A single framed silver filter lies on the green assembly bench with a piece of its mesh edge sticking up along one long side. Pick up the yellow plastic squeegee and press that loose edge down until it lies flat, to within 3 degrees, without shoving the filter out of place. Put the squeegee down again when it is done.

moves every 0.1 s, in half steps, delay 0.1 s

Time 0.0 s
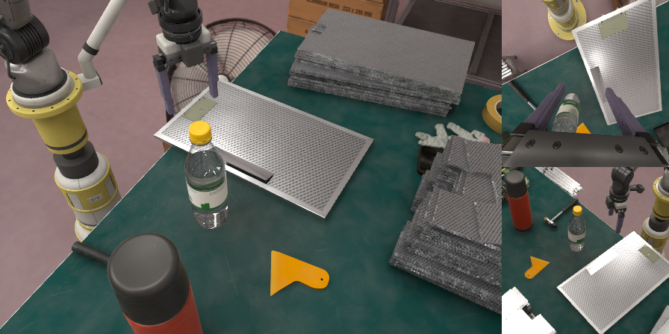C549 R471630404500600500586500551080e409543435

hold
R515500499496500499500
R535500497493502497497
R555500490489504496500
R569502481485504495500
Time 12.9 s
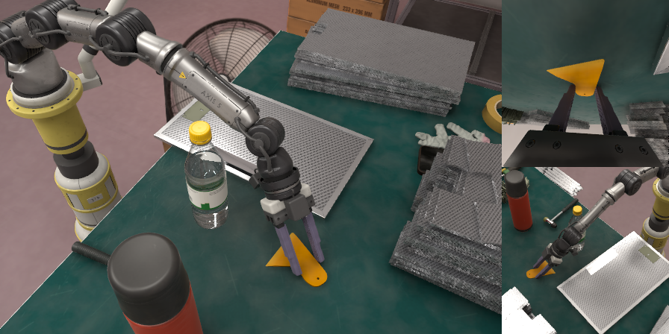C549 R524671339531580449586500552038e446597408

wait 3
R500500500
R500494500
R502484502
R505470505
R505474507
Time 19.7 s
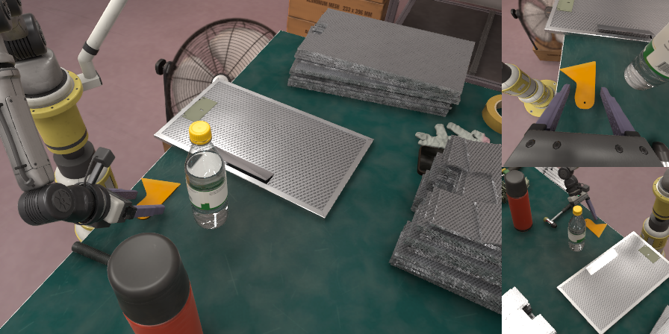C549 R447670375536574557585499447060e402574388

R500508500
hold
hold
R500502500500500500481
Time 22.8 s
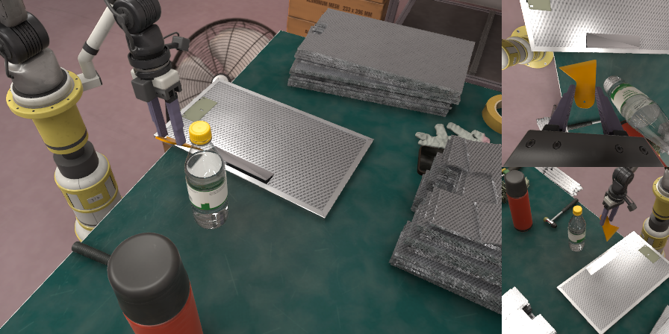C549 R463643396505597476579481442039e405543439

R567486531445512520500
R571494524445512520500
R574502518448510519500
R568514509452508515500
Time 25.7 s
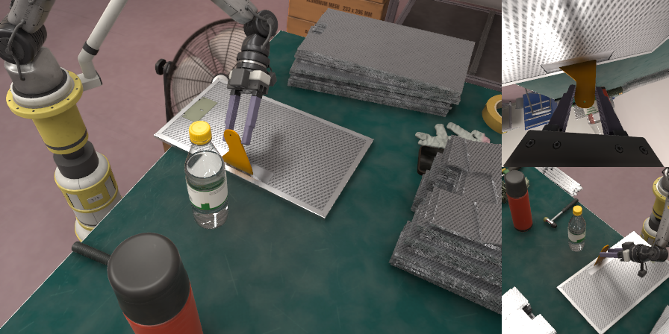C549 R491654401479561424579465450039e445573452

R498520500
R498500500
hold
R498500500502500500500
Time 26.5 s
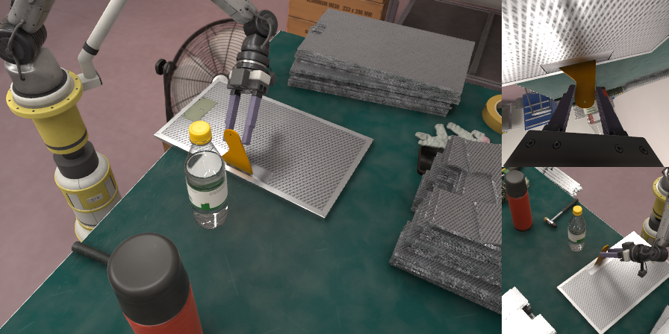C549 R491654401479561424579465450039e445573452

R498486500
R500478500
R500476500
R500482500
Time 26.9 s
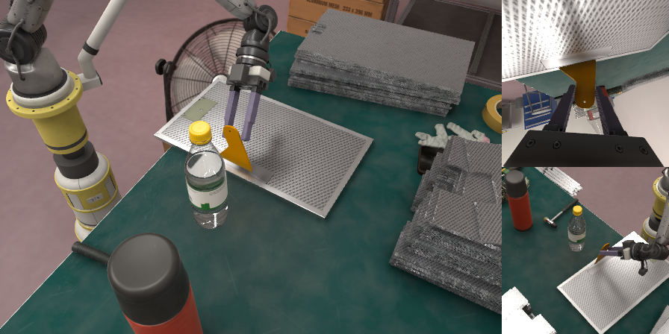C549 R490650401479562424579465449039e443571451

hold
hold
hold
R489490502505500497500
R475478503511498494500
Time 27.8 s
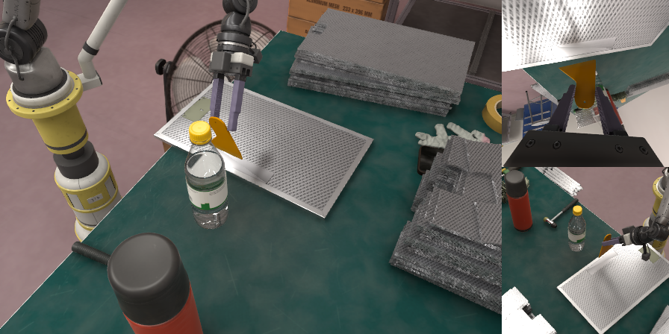C549 R479643401491581443577470444039e424553446

R436504482555490476500
R441512477555492476500
R448516474553492478500
R452522473549490479500
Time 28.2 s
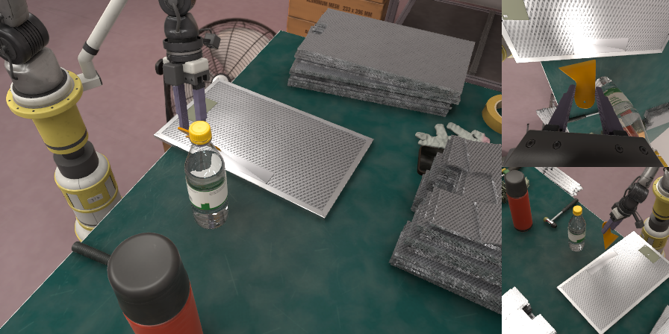C549 R467645397508597476576479439039e406544437

R457526471549490479500
R457532467551490477500
R460538462555490476500
R465544459555490476500
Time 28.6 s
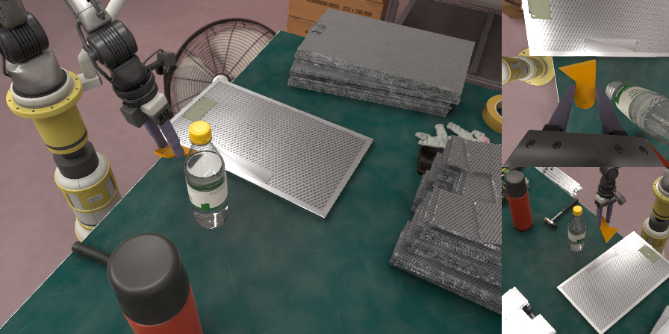C549 R457651389525596515578489438039e402549419

R471546458551490477500
R479546461543492480500
R486544465532494484500
R494542468520496490500
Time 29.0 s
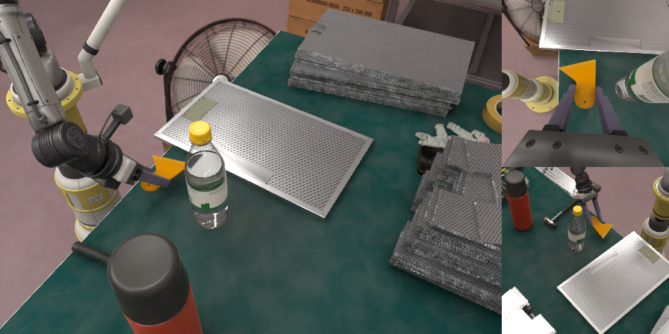C549 R451663379538577552581499441039e403566395

R497536473
R499528482
R500520492
R500514498
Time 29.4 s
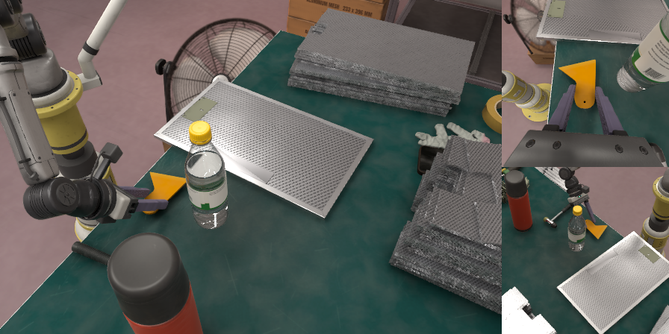C549 R451669375539574555582500442039e403573389

R500508500500500500525
R500504502
R500502502
hold
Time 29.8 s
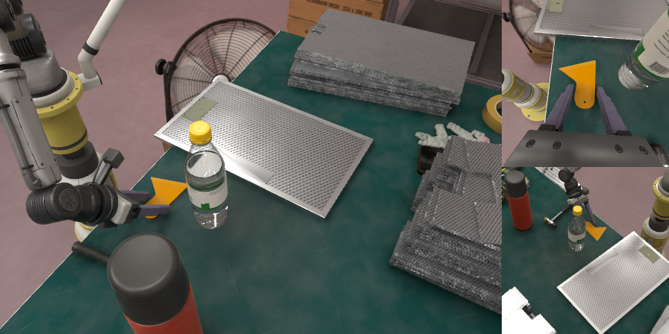C549 R451670375539574555582500442060e403574389

hold
hold
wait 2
R500496498500500500506
R498484498
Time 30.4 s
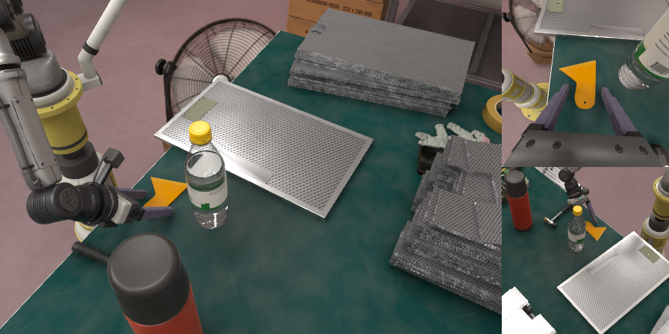C549 R451670375539574555582500442070e403574389

R493470497
R487454495
R483444493
R479438492
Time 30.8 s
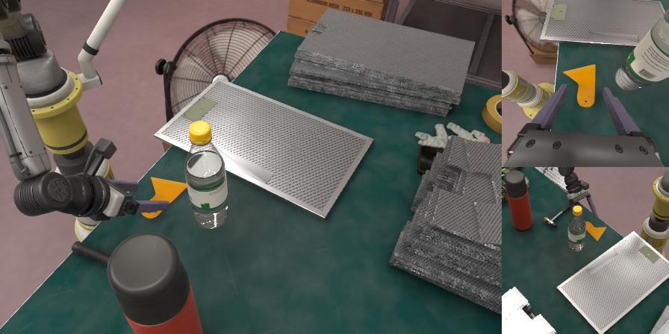C549 R448661374539574555582499442070e401568391

R477438492
R481446494
R485458495
R491476496
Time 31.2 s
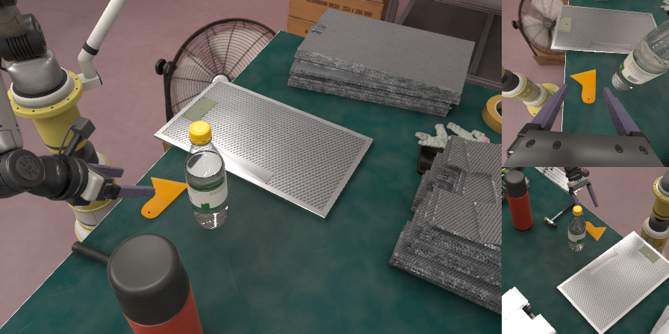C549 R444648372539574555581499442070e396562395

hold
hold
hold
hold
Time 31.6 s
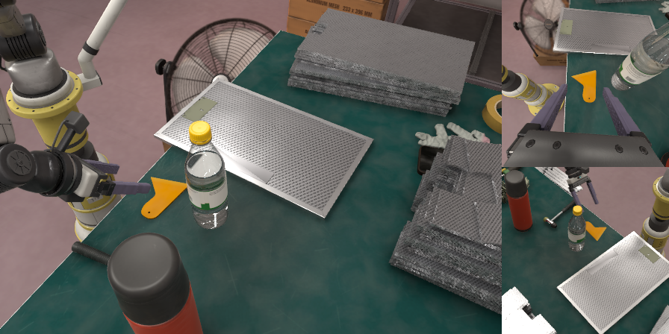C549 R444648372539574555581500442070e396562395

hold
hold
hold
hold
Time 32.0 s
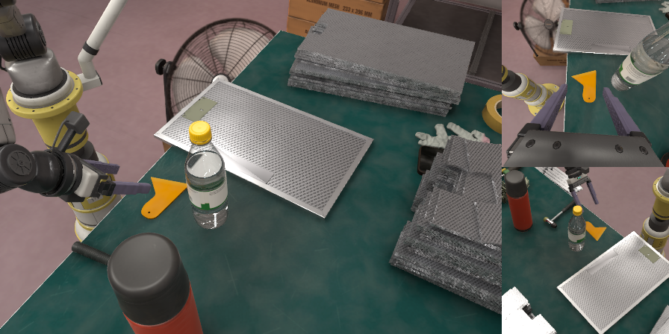C549 R444648372539574555582500442070e396562395

hold
hold
hold
hold
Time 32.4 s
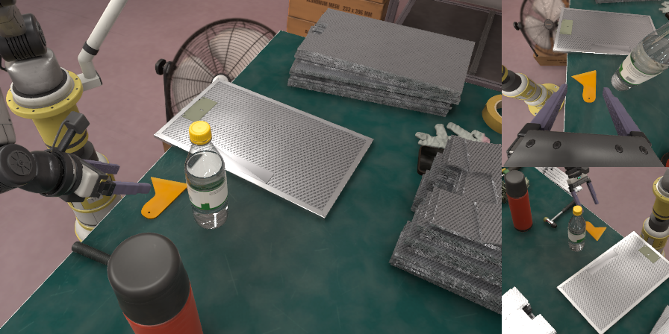C549 R444648372539574555582500442070e396562395

done
